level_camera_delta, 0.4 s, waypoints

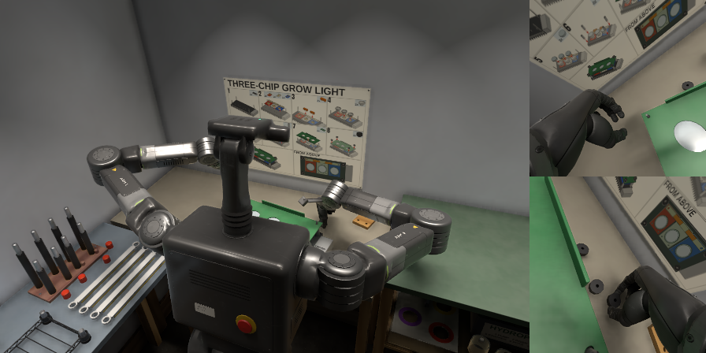R 149 878 1032, 0 100 0, -10 0 99, 12, tips 15 27 125, 15 64 126, 7 44 66, -10 41 59, -21 40 54. L -167 743 1110, 0 100 0, -41 0 -91, 18, tips 15 -30 125, 24 -63 126, 6 -63 125, -10 -40 66, -21 -39 60. Base. Camera 896, -4 54 84, 100 7 0

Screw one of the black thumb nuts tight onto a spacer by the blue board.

R493453481501493501488t501513497i502488497m500501497r500501498l500501497 Lt500500500i500500500m500500500r500500500l500500500 B500500500
